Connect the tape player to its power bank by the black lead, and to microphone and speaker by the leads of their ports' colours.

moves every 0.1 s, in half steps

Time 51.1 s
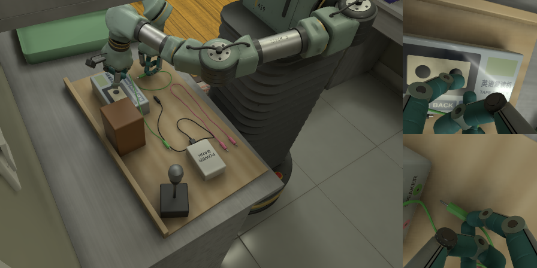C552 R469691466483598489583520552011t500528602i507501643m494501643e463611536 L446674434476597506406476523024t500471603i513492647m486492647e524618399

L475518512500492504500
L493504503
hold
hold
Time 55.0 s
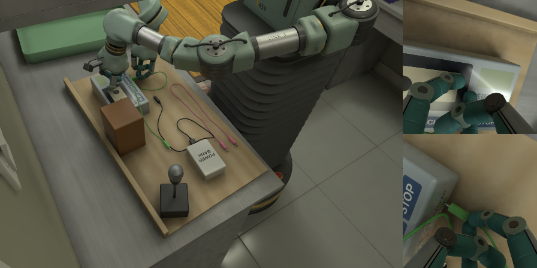C552 R463691461477596484580528554012t500528602i507503643m494503643e463612534 L443678435474596504406473520023t500471603i513492647m486493647e523621404

R481494484 L510524504i501499498
R481494484t500500499 L510522504i501498498m500497499
R481492484 L509520505i499494500m499493501
R478492483i488493492m510493493 L508516503i496490502m497488503
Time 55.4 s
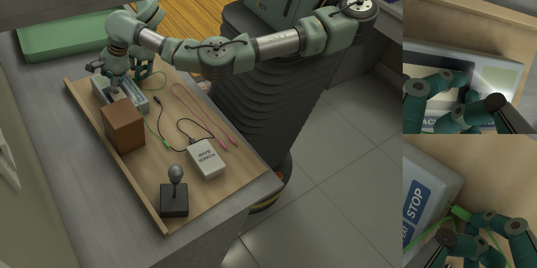C552 R461691459477596485580527554015t500528601i507507644m494507644e463611533 L444680435474596504406473520023t500471603i516496644m488497644e524621403

R476492484m510491493 L509516505i491487503m496484505
R475492482t500500501i489490491 L511516506
R473492481i489488491m510488492 L514516507503500497500
R472492479
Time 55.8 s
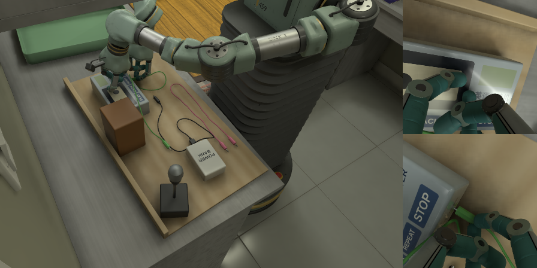C552 R460691458478596485580526554020t500528602i507511645m494510645e462611532 L444679435473596504406473520022t500471603i514495646m489492645e524621403

R470490478 L514520507
R469490476 L514520507
hold
R478494483 L510520504
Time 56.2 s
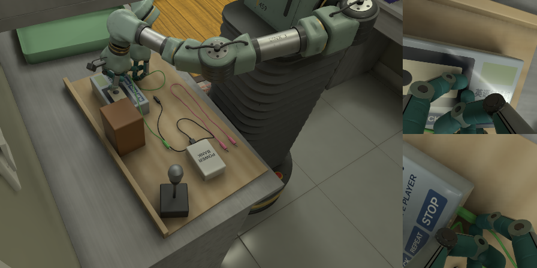C552 R458690457479597486580526554022t500528602i508513645m493513645e462611531 L445679436473596504406473520020t500471603i512495646m491491645e524622402

R490498491 L504520500
R502500499 L499518498i502496502m494501503
R511504506 L495512493i504493503m489502505
R517506510 L493506492t500500499i506491503m486504505
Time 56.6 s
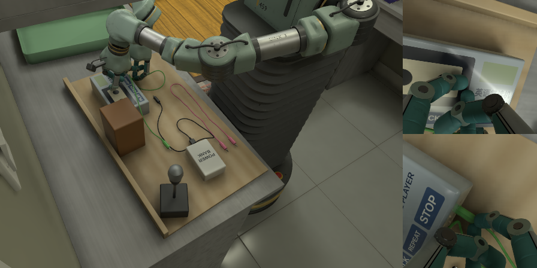C552 R459690458478596485580527554018t500528602i508509644m494509644e462611532 L445679436474596505406474520019t500471603i511495645m491492644e524621403

R517504510 L490504491i508487504m484505505
R514502509i488492492m510492493e501498508 Lt500501499i511486505m482507505
R511500506i488496493m510496494 Li514488506m483504505
Rm511498494
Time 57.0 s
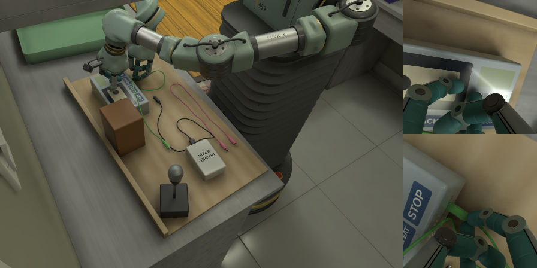C552 R461691459477596484580528554012t500528602i507500643m493500643e463611533 L443679435475597505405474520025t500472602i509488645m482498647e523620404

Rt500500499i489500494m511500494
L505508496
hold
hold
Ri508505501m491505502
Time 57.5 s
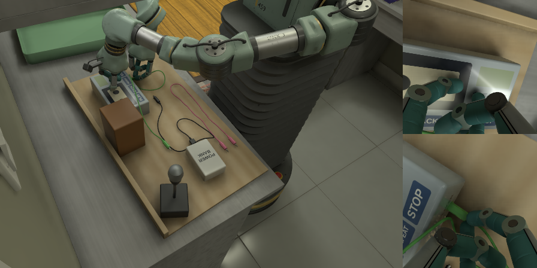C552 R461691459476596484579529554012t500528601i507500642m493500642e463611534 L443679435475597506405474520028t500472601i510487646m477500649e523620404

Rt500500501i510506500m488507502
Ri509505499m488507502
Ri508505502m490506503 Lt500500501i505507501m513489497
Ri501503503m499503502 Li507511501m515488496
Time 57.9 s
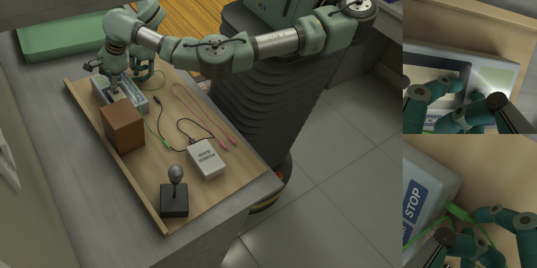C552 R462691460476596484580529553028t500528602i517506643m481507645e463611534 L443679435475597505405474519026t500472602i511489646m481498648e523620404

Ri498502504m503501502 Li509515501
Rt500500499m505500501 Li511514501m514489494
Li510507502m510489496
Ri498500501m503499500 Li505496502m505490499
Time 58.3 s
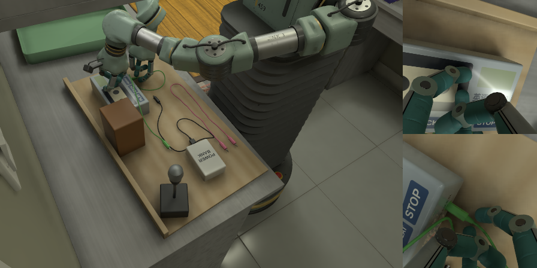C552 R462691460476596484580528553025t500528601i514508646m485508647e463611534 L443680435475597505405474519025t500472603i518504646m497485642e523621404

hold
Rm501500500 Li495483501m485511506
Rt500500501 Lt500500499i496482501m484510507
Li496482501m483510507
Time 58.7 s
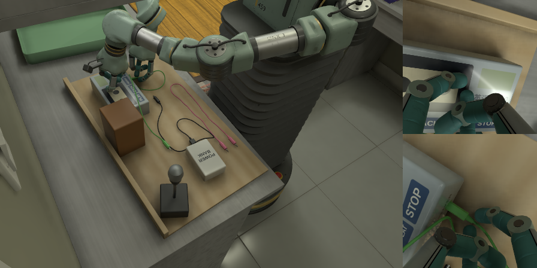C552 R462691460476596484580528553024t500528601i514508647m487508646e463611534 L443679434474597505405474520021t500472602i514496645m491491644e523621404

Li497481501m482510505
Li500483500m481505503
Lt500500501i503487501m482500502
Li508493502m493490499
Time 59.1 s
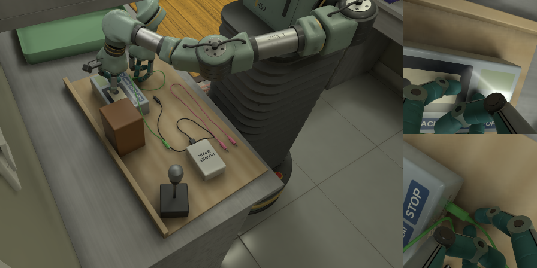C552 R462691460476596484580528553024t500528602i513508647m487508646e463611534 L443679434474596505406474520031t500472602i510485644m476500647e523620404

Li512501503m500480498
Li516509504m506483497
Li514512504m513488496
hold
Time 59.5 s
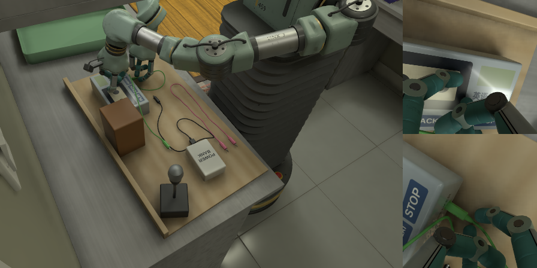C552 R462691460476596484580529553023t500528602i513508647m487508646e463611534 L444679435475597505405474519031t500472602i519494645m484483643e523621404

hold
Li491496500m504498499
Li487492499
Li485489498
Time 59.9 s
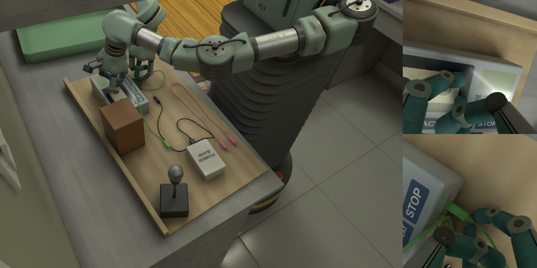C552 R462691459476596484580528554024t500528602i513508647m487508646e463611534 L443679434474597505405474519026t500472603i513494645m490481641e523621404

Li487488498
Li493488500m503498499
Li503492502m503498499
Li515498505
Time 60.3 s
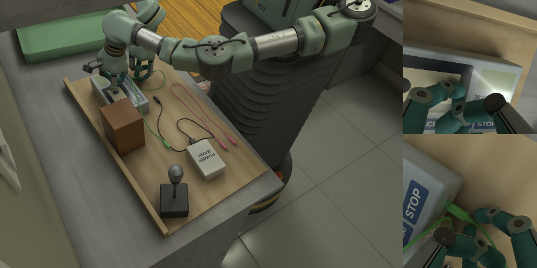C552 R462691460476596484580528553024t500528602i513508647m487508646e463611534 L443679435475597505405474520026t500472603i504488643m492478640e523621404

R504494499 L508498499i524503505
R504474499 L519476493t500500499i526505505
R505452496500502500500 L533456480499500498500i528504505
R509434490502514499500 L566448465499500496500i522505503
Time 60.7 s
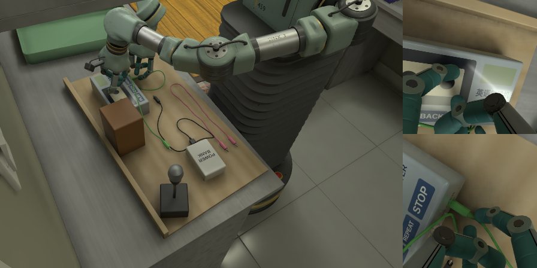C552 R462688460476596484580528553023t500528602i513508647m487508646e463610534 L446676434475597505405475520039t500472602i530493648m493478640e524620401

R515428483504528499500 L600452453499500492500t500500501i496501501
R524436473506544498500 L626468443498500490500i483499499
R530450467507556497500 L639482438497500488500i479497498
R535466458508564499500 L643492436497500488500
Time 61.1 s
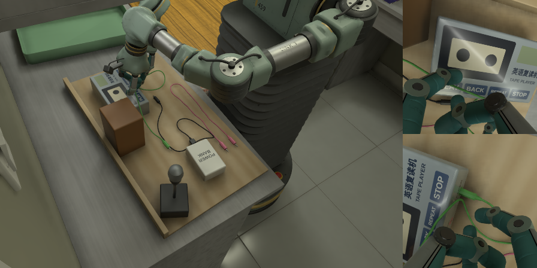C552 R465678456475597492590526534024t500528602i513508647m487508646e461605527 L464671425479598504404479520031t500472603i518492648m493478640e531617383

R540478454506568500500 L641494437497500488500i493500499
R544488448507570501500 L639492433499500487500
R549492444506570504500 L634484427499500487500
R552496441507570508500 L624470416499500487500
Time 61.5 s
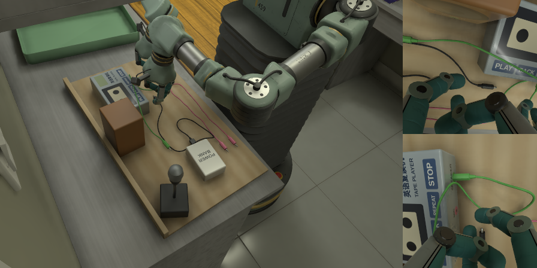C552 R471677448474596506597526499023t500528602i513508647m487508646e461605511 L485670414485599503403485520028t500472603i514493647m493478640e543617366

R551496439506570510500 L612454408497500488500
R551498439507570512500 L600442400497500488500e583458422
R550500441506568515500 L590432397497500488500
R549502444504568516500 L585430395497500488500
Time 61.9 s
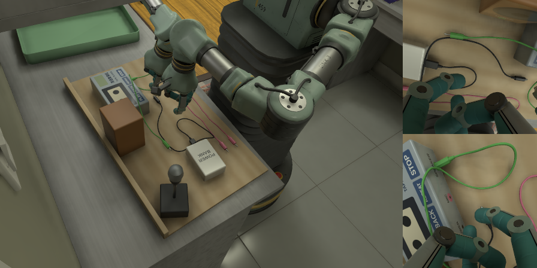C552 R478677440473595518590532469024t500528602i513508647m487508646e465607492 L499663401490599502403490520028t500472603i513493647m493478640e556611353

R546506447505568517500e541502393 L582426394497500488500
R542514453506568519500e545502398 L580426394497500488500
R536522460506564521500e545506409 L579428397498500490500
R528534467504556520500e543520425 L573434408498500490500
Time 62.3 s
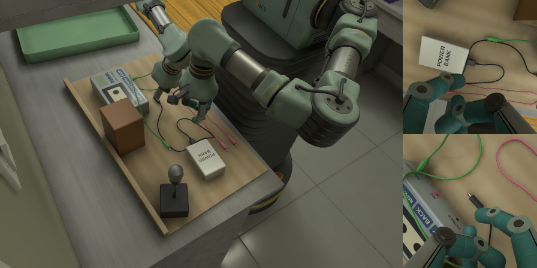C552 R485679432472590532566542438023t500528602i513508647m487508646e471607476 L513651382496600501402496520028t500472603i513493647m493478640e571601343

R523542476503544518500e538524439 L562446423499500492500
R514534486e526516462 L540462449
R507520495500514506500e515512479 L522478474
hold
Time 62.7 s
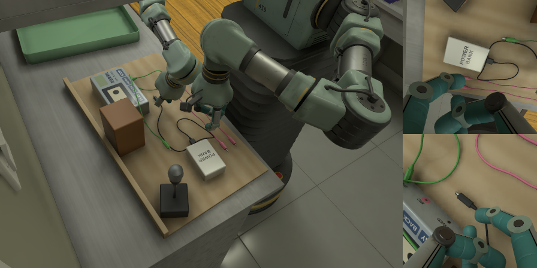C552 R487684429472588538553547430024t500528602i513508647m487508646e476610468 L519645373499600501402499520028t500472603i513493647m493478640e580596339

hold
hold
hold
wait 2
L500498504
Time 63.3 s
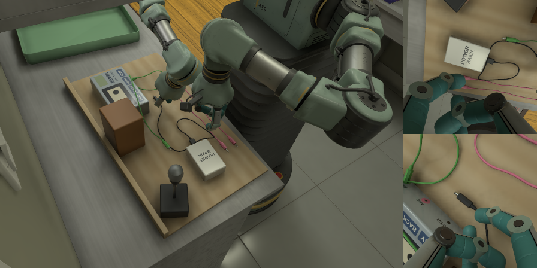C552 R487684429472588538553547429024t500528602i513508647m487508646e476610468 L520645373499600500402499520028t500472603i513493647m493478640e581595339

R500498504 L499498507
hold
L498498505
hold
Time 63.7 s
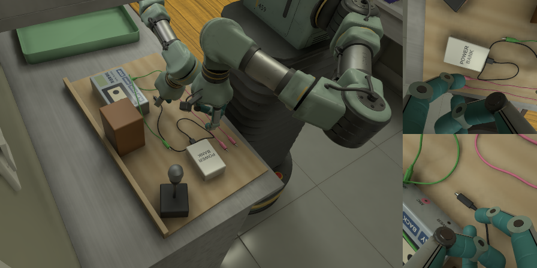C552 R487684429472588538553547429023t500528602i513508647m487508646e476610468 L519645373499600500402499520028t500472603i513493647m493478640e580595339

hold
hold
hold
R491514514498498501500
R484530526
